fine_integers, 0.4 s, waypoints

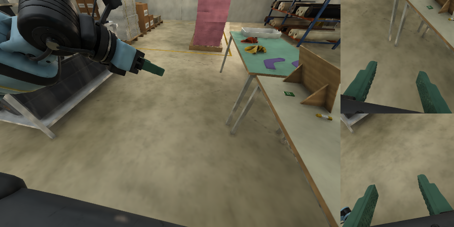R 468 -337 402, 44 62 -64, 81 -58 0, 60. L 509 127 389, 63 -53 -57, -64 -77 1, 60. Base. Camera 180 14 544, 70 13 -71, 18 -98 0
46805,-33670,40227,-22618,-11593,-10515,6033,50899,12695,38872,23815,-8600,12385,5975,0,0,0

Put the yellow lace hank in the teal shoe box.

46842,-33590,40233,-22623,-11598,-10506,6033,50935,12748,38829,23810,-8595,12381,5975,2337,2045,-507
